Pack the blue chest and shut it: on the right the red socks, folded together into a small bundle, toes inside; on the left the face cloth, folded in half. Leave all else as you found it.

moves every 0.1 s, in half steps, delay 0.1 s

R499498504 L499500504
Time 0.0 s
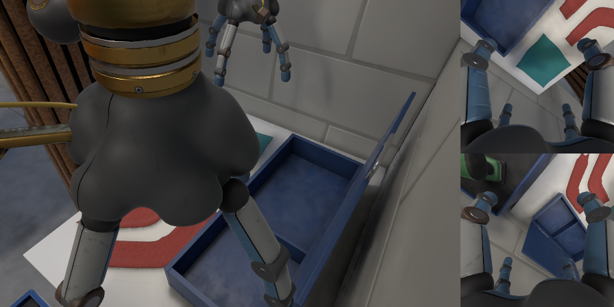C543 R489563289500600500556500583196t500390679i609500679m500609679r391500679e388485266 L511578420500600500444500417195t500610679i610500679m500390679r390500679e416546404

B495500500
B484501500
B469501500
B456502500
B447502500
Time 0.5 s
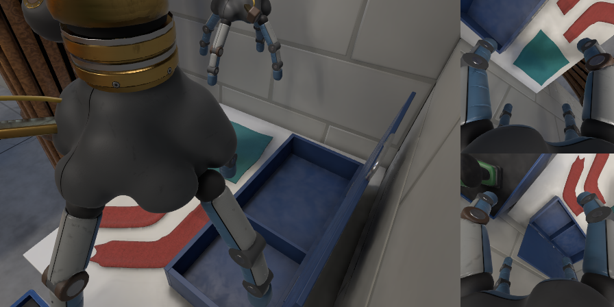C543 R483564293499600501556500583196t500390679i609500679m500609679r391500679e382485270 L505579424499600501444500417195t500610679i610500679m500390679r390500679e410546408

B444502500
B447502500
B455502500
B466502500
B481501500
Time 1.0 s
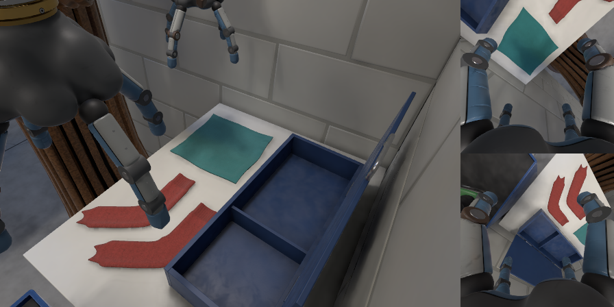C543 R458562312500600500556500583196t500390679i609500679m500609679r391500679e360485287 L480578442500600500444500417195t500610679i610500679m500390679r390500679e388546425

hold
hold
L504500499
hold
hold
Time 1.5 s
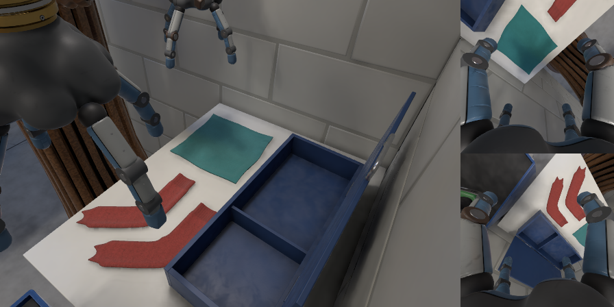C543 R458564312500600501556500583196t500390679i609500679m500609679r391500679e357485290 L480578442500600500444500417195t500610679i610500679m500390679r390500679e384546427

hold
R497496505
hold
hold
hold
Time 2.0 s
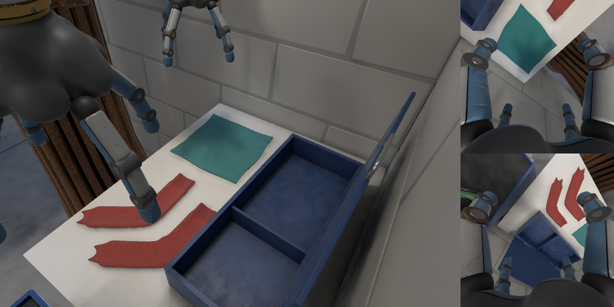C543 R457563313500600500556500583196t500390679i609500679m500609679r391500679e356485290 L478578444500600500444500417195t500610679i610500679m500390679r390500679e384546428

R514500505496494493500t500505500i495500500m500495500r505500500 L511512493498512500500t500495500i495500500m500505500r505500500e504492489
R528500506494486485500t500510500i490500500m500490500r510500500 L524528482498524500500t500489500i489500500m500511500r511500500e512498491
R547504505493482479500t500511500i489500500m500489500r511500500 L538542470498534499500t500489500i488500500m500512500r512500500e526518504
R563508505493482471500t500509500i489500500m500489500r511500500 L551554463495542497500t500491500i489500500m500511500r511500500
R580510506492486459500t500506500i489500500m500489500r511500500 L565568456491552496500t500494500i489500500m500511500r511500500
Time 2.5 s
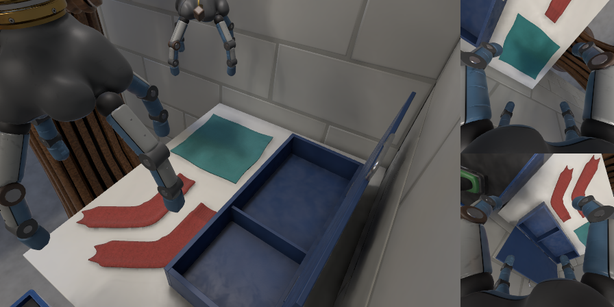C543 R466564312512599497547497588178t500401679i598500679m500598679r402500679e357487290 L485585438500600499428499430177t500598679i598500679m500402679r402500679e387548427

R593510502492492449500t500505500i489500500m500489500r511500500 L572576448488558495500t500495500i489500500m500511500r511500500
R597510499496504441500t500506500i489500500m500489500r511500500 L572576448486558491500t500495500i489500500m500511500r511500500
R593508500500516438500t500507500i489500500m500489500r511500500 L567572453485556489500t500493500i489500500m500511500r511500500
R582506501504526439500t500508500i489500500m500489500r511500500e469622542 L557562462485552487500t500492500i489500500m500511500r511500500
R572506501507532443500t500508500i489500500m500489500r511500500e477602541 L548550470484548485500t500491500i488500500m500512500r512500500
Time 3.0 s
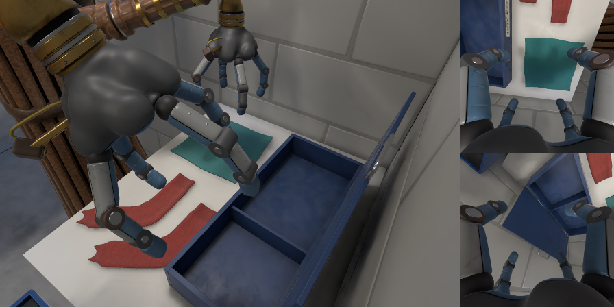C543 R493567311556582492544479587150t500412679i581500679m500582679r418500679e352509295 L504606423502599489403499477150t500588679i581500679m500419679r419500679e401560434

R564506501509538444500t500509500i489500500m500489500r511500500e485590541 L540542476486544485500t500491500i488500500m500512500r512500500
R556504503512540446500t500509500i489500500m500489500r511500500e491596549 L534536479488540484500t500491500i488500500m500512500r512500500
R550504504512540448500t500509500i488500500m500488500r512500500e499612564 L527530483488540482500t500491500i488500500m500512500r512500500
R544506504512540448500t500509500i488500500m500488500r512500500e507622579 L521524487489542482500t500491500i488500500m500512500r512500500
R538508503513540450500t500509500i488500500m500488500r512500500e514624591 L516520490493544479500t500490500i488500500m500512500r512500500
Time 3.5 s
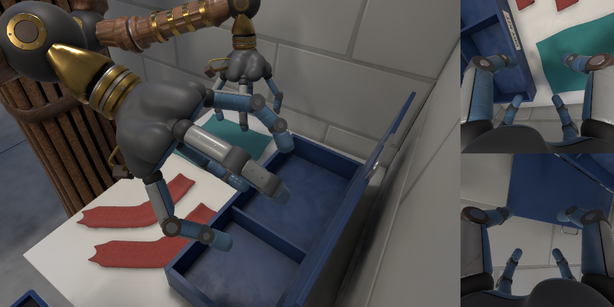C543 R510567310583549473553447566120t500426679i565500679m500565679r435500679e349534307 L514616416508597477402512517118t500574679i564500679m500436679r437500679e407570445

R533508502513540452500t500511500i487500500m500487500r513500500e524620599 L512516491497546478500t500488500i488500500m500512500r512500500
R526512506512540454500t500512500i487500500m500487500r513500500e529608604 L506512492501550477500t500488500i487500500m500513500r513500500
R518514508510540454500t500512500i487500500m500487500r513500500e533594603 L501510494502554475500t500488500i487500500m500513500r513500500
R510514508509536459500t500513500i487500500m500487500r513500500e531588612 L497508495506556474500t500487500i487500500m500513500r513500500
R502518508506530466500t500513499i487500499m500487499r513500499 L490506494508556475500t500487500i487500500m500513500r513500500
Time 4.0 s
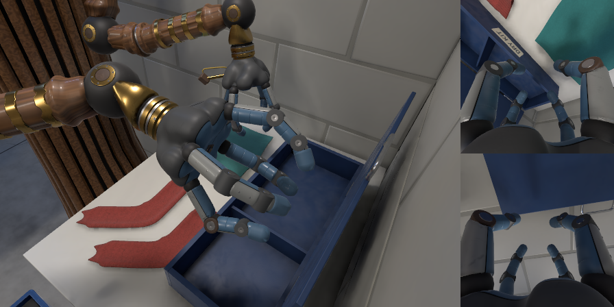C543 R518569309583518447543419540083t500443679i546500679m500546679r454500679e355562331 L517620413517594472426531560081t500556679i545500679m500455679r455500679e409578462

R490520509504524474500t500513499i487500499m500487499r513500499 L486502493511556477500t500487500i487500500m500513500r513500500e509520553
R482522511502518481500t500513500i494500500m500494500r506500500 L482500492515556478500t500487500i494500500m500506500r506500500e509516547
R474526510499512488500t500511500i495500500m500495500r505500500 L479500491518556479500t500487499i494500499m500506499r506500499e510512543
R467528510499508494500t500511500i496500500m500496500r504500500 L476500487520556479500t500496499i496500498m500504498r504500498
R460530512497502503500t500502499i494500498m500494498r506500498 L474500486520552481500t500493496i485500494m500515494r515500494
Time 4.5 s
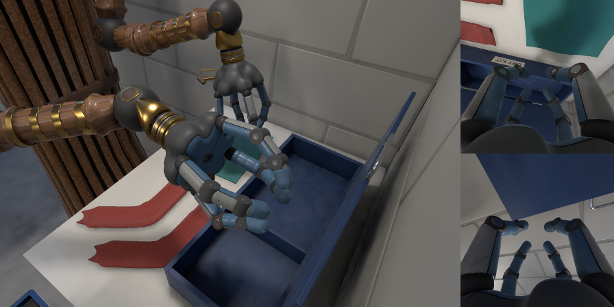C543 R513575311575506434534411532050t500463679i532500679m500533679r467500679e357578356 L513621410522594474476531592047t500535679i531500679m500469679r469500679e410583477

R454534513496498509500t500508496i484500493m500484493r516500493 L473500484521550483500t500496500i499500500m500501500r501500500
R449534512497494515500t500503500i500500501m500499500r501500500 L473502482519544485500t500498502
R448534515496490519500t500505499i495500498m500495498r505500498 L473504480518538489500t500500502e521506518
R444536515495488524500t500510496i489500494m500489494r511500494 L472504478519534491500t500498499i497500499m500503499r503500499e528506514
R443538518496484528500t500500501i505500501m500505502r495500502 L472504476519530491500t500498500i501500501m500499501r499500501
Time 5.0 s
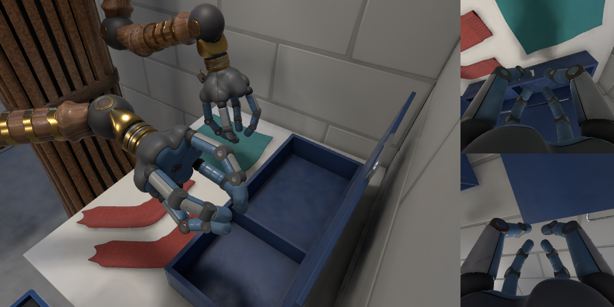C543 R500585314577512438543417537033t500471677i524500676m500523676r477500676e344574351 L506622404527595481521513597041t500532679i529500678m500471678r471500678e412585485

R433544520498480533500t500499501i501500501m500501501r499500501 L470506470517526494500
R425548522499478539500t500494504i512500506m500512506r488500506 L469508466516522498500i503500501m500497501r497500501
R437540519501480537500 L475510471513514501500
R455530517501484529500 L483510481509506502500
R465526517502486524500 L489510488507504502500
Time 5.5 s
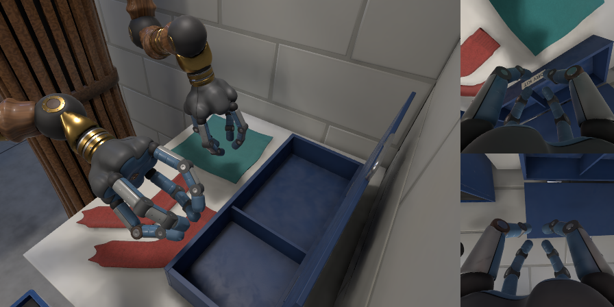C543 R483598319580535451558433547039t500470679i529500679m500528679r472500679e328556332 L498624396528596491540497592040t500530679i529500679m500471679r471500679e432587492

R463524515502488524500 L486506485505504505500
R452528516501484531500e489444453 L482506478505500505500
R445536517503482536500e481452465 L478508470506496507500
R441538518505480538500e481458474 L478510468506494507500
R436544524508478543500e489454470 L479514462504488509500
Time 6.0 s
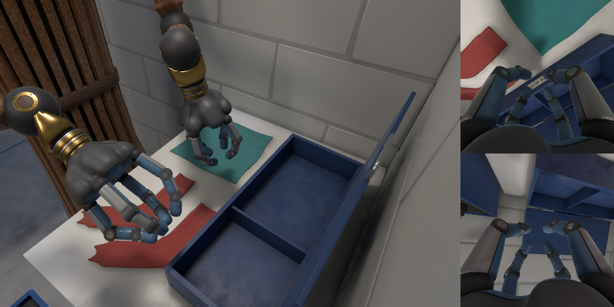C543 R470608323573557463567450555041t500470679i530500679m500530679r470500679e323543321 L494627389525597498540492591040t500530679i530500679m500470679r470500679e457584492

R429550529510476551500e515428443 L478518458501482512500
R423556531511476555500e552400416 L478520452499476515500
R421560531514476558500e582388406 L478522450497468515500
R421560529516478560500 L477522448495462515500
R425558530516480560500 L480522449494458516500
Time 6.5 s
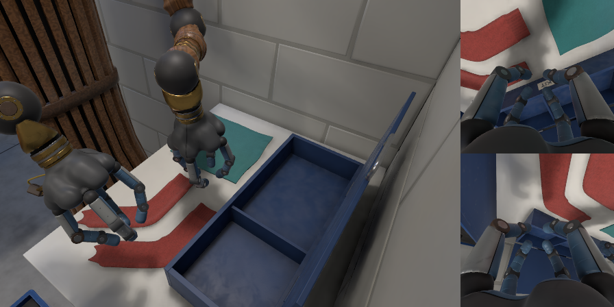C543 R448625331544588483572477566041t500470679i530500679m500530679r470500679e328523306 L487633376514599505518493598040t500530679i530500679m500470679r470500679e469578478

R433550528515484554500 L481520457492460516500
R444540524515488546500 L486518466489464513500
R456530521513492538500 L490514476490470511500
R469522518509494529500 L491510481494476508500
R482514511506496517500 L495506489495484505500
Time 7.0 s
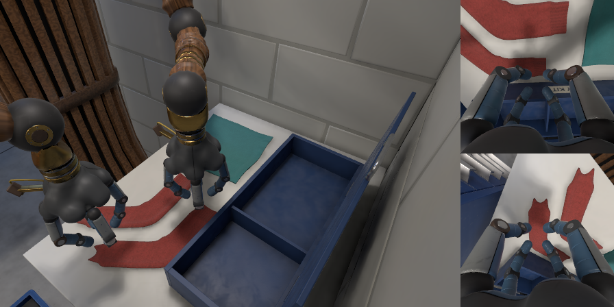C543 R431637337506600498569498572041t500470679i530500679m500530679r470500679e352509295 L483638365501600502485498599040t500530679i530500679m500470679r470500679e470575468

hold
R499498504501500504500
hold
hold
hold
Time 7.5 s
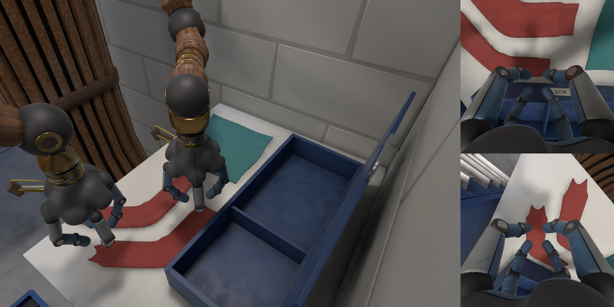C543 R429639338500600500568500573041t500470679i530500679m500530679r470500679e357508294 L482639364500600500481499598040t500530679i530500679m500470679r470500679e469575468

hold
R499498504 L499498504
hold
L499498504
R499498504
hold
R502498501
R515494492
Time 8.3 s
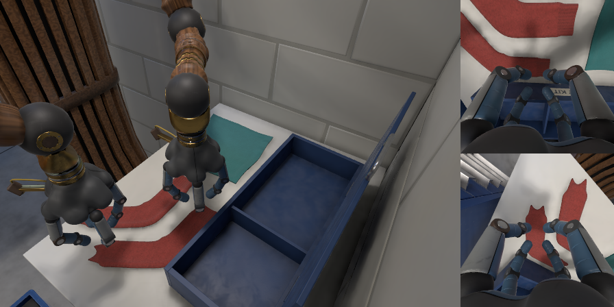C543 R429639338500600500568500573041t500470679i530500679m500530679r470500679e357508294 L482639364500600500481500598040t500530679i530500679m500470679r470500679e469575468

R532492480
R554488467
R568486457500498500500
R577482451
R578482448
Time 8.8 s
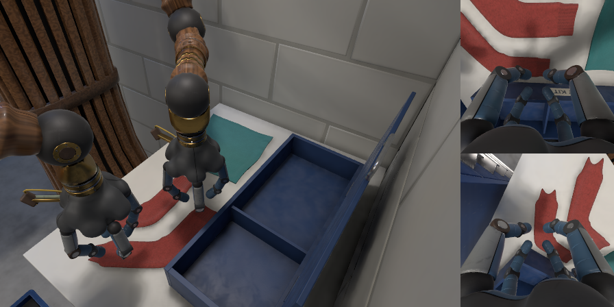C543 R442636330500600500568500574041t500470679i530500679m500530679r470500679e364506294 L482639364500600500481500598040t500530679i530500679m500470679r470500679e469575468

R577482451e554488501
R569484455e550490502
R556486466e542496504
R536490479
R516494490
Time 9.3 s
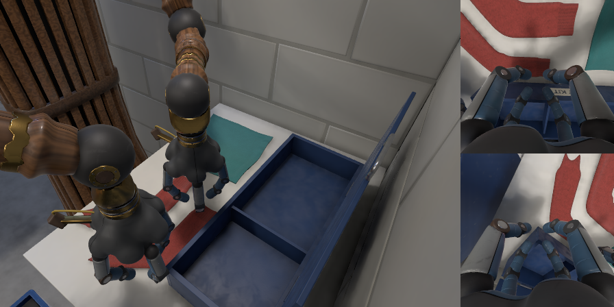C543 R461633317499600500568500574041t500470679i530500679m500530679r470500679e378503294 L482639364500600500481500598040t500530679i530500679m500470679r470500679e469575468

R504496499
hold
hold
hold
Re483532506
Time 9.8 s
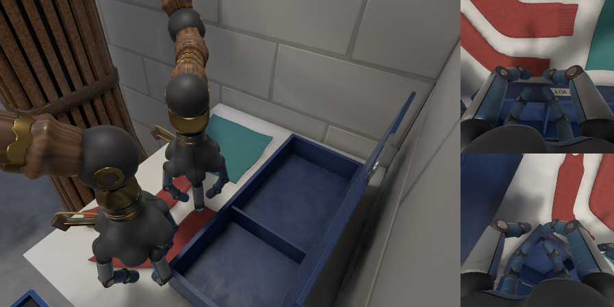C543 R462632316500600500568500574041t500470679i530500679m500530679r470500679e379503294 L482639364500600500481500598040t500530679i530500679m500470679r470500679e469575468

Re466560512
R497500503e461566516
Re465564519
Re469566524
Re472566527
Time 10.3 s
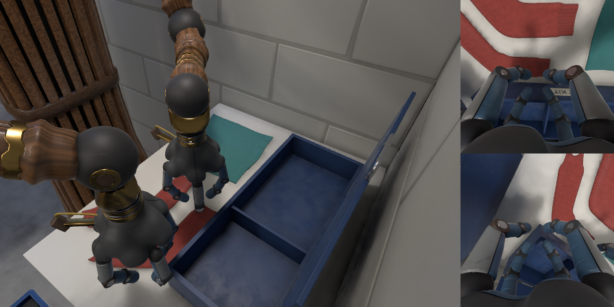C543 R462632316500600500568500574041t500470679i530500679m500530679r470500679e370515297 L482639364500600500481500598040t500530679i530500679m500470679r470500679e469575468

Re474564529 L501498504
Re477566532
Re480564536
R499498502e483562539
Re487562540
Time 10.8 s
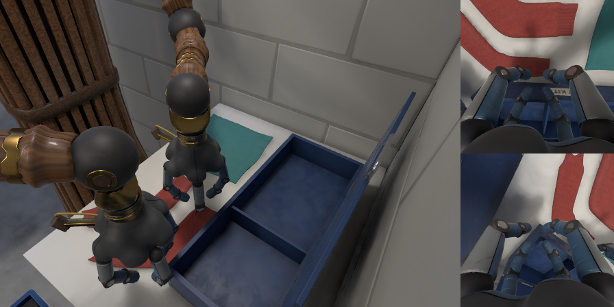C543 R462632316500600501568500574041t500470679i530500679m500530679r470500679e362533305 L482638364500600500481500598040t500530679i530500679m500470679r470500679e469575468

Re490560544
Re492558545
Re497556546
Re499556548
Re502552551
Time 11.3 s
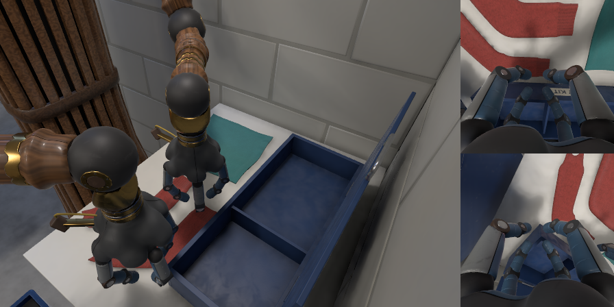C543 R462632316500600501568499574041t500470679i530500679m500530679r470500679e358550317 L482639364500600500481500598040t500530679i530500679m500470679r470500679e469575468

Re506550552
Re508546551
Re510544551
Re515542552
Re516540552
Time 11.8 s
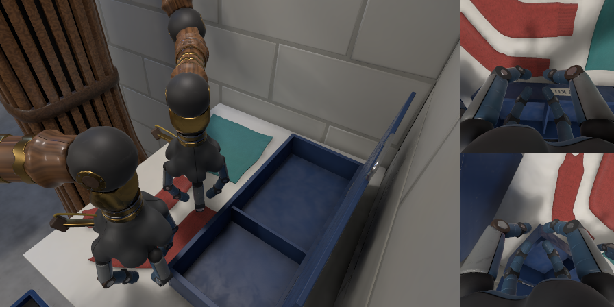C543 R462632316500600501568499574041t500470679i530500679m500530679r470500679e359563332 L482639364500600500481500598040t500530679i530500679m500470679r470500679e469575468

Re518536551
Re520532551
Re522528550
Re522526548
Re523524546
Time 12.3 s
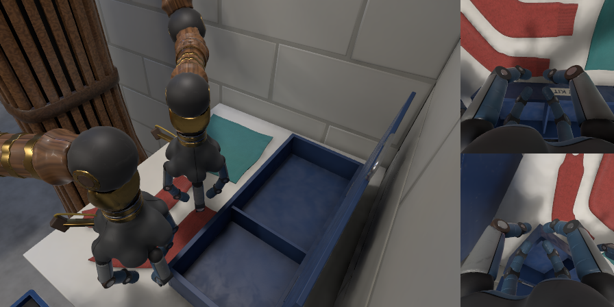C543 R462632316500600501568499574041t500470679i530500679m500530679r470500679e363573347 L482639364500600500481500598040t500530679i530500679m500470679r470500679e469575468

Re523520544
Re524518540
Re523516538
Re522512534
Re522510532
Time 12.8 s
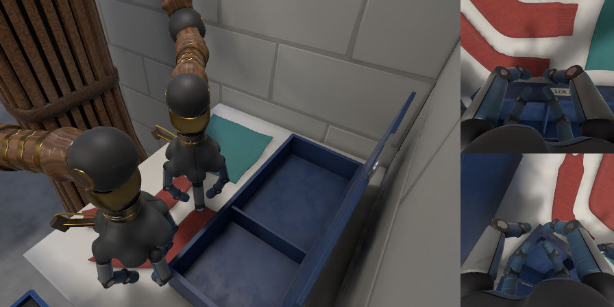C543 R462632316500600501568499574041t500470679i530500679m500530679r470500679e369579360 L482639364500600500481500598040t500530679i530500679m500470679r470500679e469575468

Re521508528
Re519506526
Re515504521
R499500502
hold
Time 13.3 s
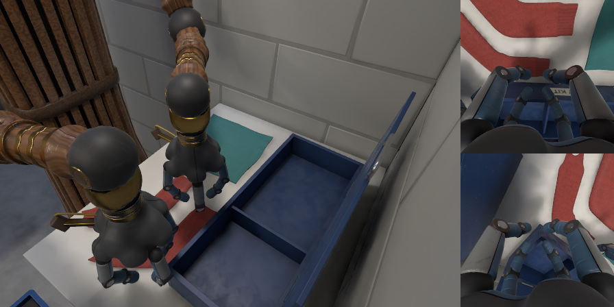C543 R462632316500600500568500574041t500470679i530500679m500530679r470500679e374582368 L482639364500600500481500598040t500530679i530500679m500470679r470500679e469575468

hold
hold
hold
R501496506500500498500
R502496510
R505496513500500498500e508502506
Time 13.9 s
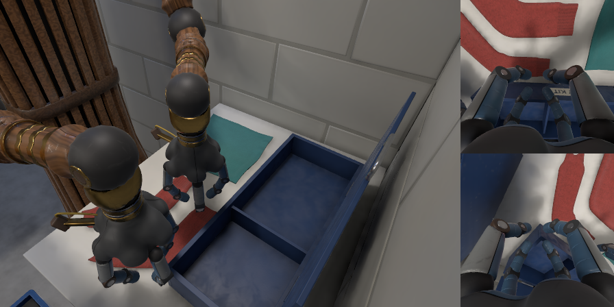C543 R462632317501600500568499574041t500470679i530500679m500530679r470500679e374582369 L482639364500600500481500598040t500530679i530500679m500470679r470500679e469575468

R508494517501500496500e510504514
R509492522501498496500e508504517
R508492525501498496500e507504519
R505496530503500495500e506506525
R503496530503500495500e505506530
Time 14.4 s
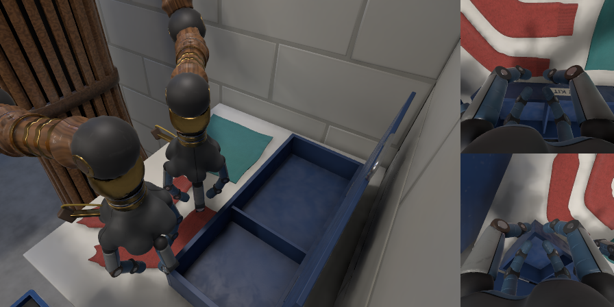C543 R465631322504600502567496574041t500470679i530500679m500530679r470500679e375583374 L482639364500600500481500598040t500530679i530500679m500470679r470500679e469575468

R499496531501500496500e504506532
R496500534501500496500e500508535
R490502535503500495500e496508536
R485504532e492506537
R478506530501500498500e490506537 L499498502
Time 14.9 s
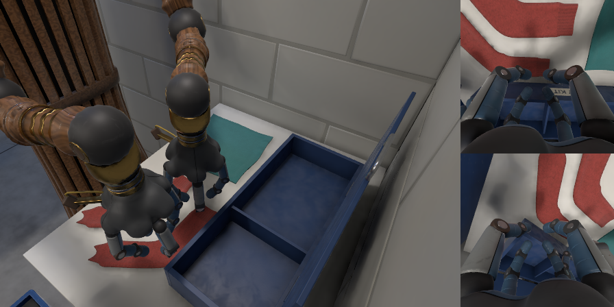C543 R464631330509600504567491574041t500470679i530500679m500530679r470500679e375586384 L482639364500600500481500598040t500530679i530500679m500470679r470500679e469575468

R470508530e487506538
R465508527
R461512526500500502500
R454512521499502504500
R451512518
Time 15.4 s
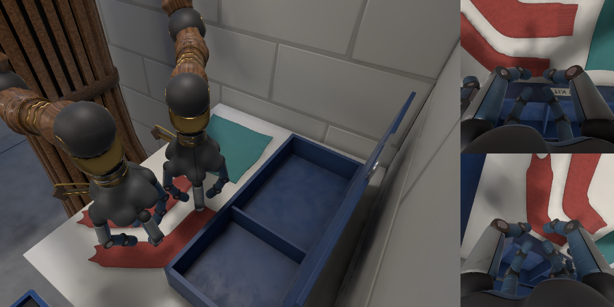C543 R455634337509599505567490574041t500470679i530500679m500530679r470500679e369587396 L482639364500600500481500598040t500530679i530500679m500470679r470500679e469575468

R450512514499500504500e470500522
R447510511498500507500e468500514
R440512508498500507500e464500515
R437510505498500507500e465500517
R449506502498500507500e474500510
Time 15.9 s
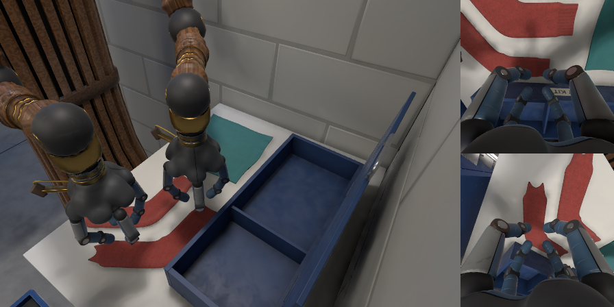C543 R440637339505600503568494573041t500470679i530500679m500530679r470500679e361588404 L482639364500600500481500598040t500530679i530500679m500470679r470500679e469575468

R459504500496500507500e479500507
R465502498e483498506
R471502501497500505500e486498503
R478502501e490500500
R486498501
